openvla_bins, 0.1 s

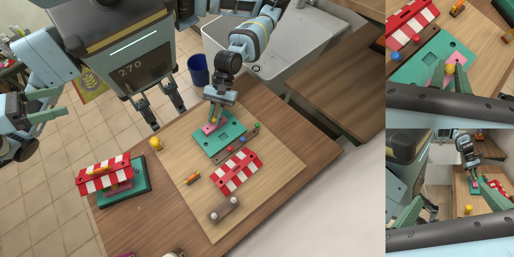R -351 -73 462, 80 -35 49, 60 53 -60, 110. L 80 -31 669, -17 90 41, -90 -31 30, 19. Base. Camera 682, -13 -44 -89

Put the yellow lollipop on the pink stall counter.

128 128 128 128 128 128 255 128 129 130 128 128 128 33 128 128 128
